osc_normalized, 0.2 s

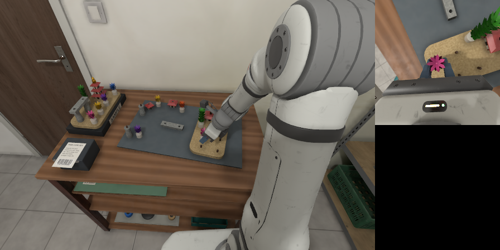R 492 53 84, 23 35 -91, 84 -54 0, 27. Camera 5 146 651, 71 -3 -71, -5 -100 0

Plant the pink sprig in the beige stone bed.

[-0.130, -0.221, -0.003, 0.000, 0.000, 0.000, 0.98]
